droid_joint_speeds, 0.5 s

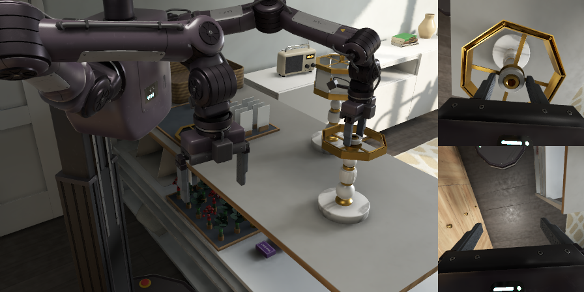R joints 159 55 -143 126 -78 33 -169, 383 -279 1120, 0 0 -100, 69 72 0, 110. L joints 103 23 -120 53 -78 24 91, 631 256 997, 0 0 -100, 47 88 0, 57. Torso joints 767. Base. Camera 614 -947 1594, -27 83 -48, 95 31 -1

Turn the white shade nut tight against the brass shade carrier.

[0.00, 0.00, 0.00, 0.00, 0.00, 0.00, 0.00, 0.00, 0.01, 0.00, -0.03, 0.01, 0.02, 0.02, 0.66, 0.48, 0.000, 0.000, 0.000, 0.000]
